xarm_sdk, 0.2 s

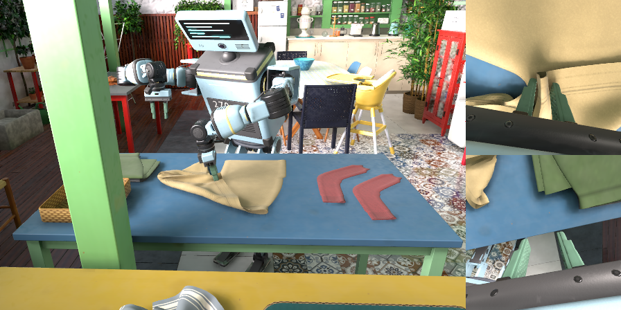R 383 -209 215, 1 1 -100, 47 -88 0, 44. L 461 143 26, -13 21 -97, 84 54 0, 23. Base. Camera 1543 896 663, -79 -49 -38, -52 85 -2
right.set_servo_cartesian([382.6, -209.2, 214.8, -179.9, -0.7, 28.3])
right.set_gripper_position(340)
left.set_servo_cartesian([461.0, 142.8, 25.8, 179.8, -14.1, 123.0])
left.set_gripper_position(180)
base.move(0.0, 0.0, 0.0)

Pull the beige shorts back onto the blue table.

right.set_servo_cartesian([382.7, -209.2, 214.8, -179.9, -0.7, 28.3])
left.set_servo_cartesian([462.4, 143.1, 24.8, 179.8, -14.1, 122.9])
left.set_gripper_position(0)
base.move(-0.1, 0.2, 0.0)
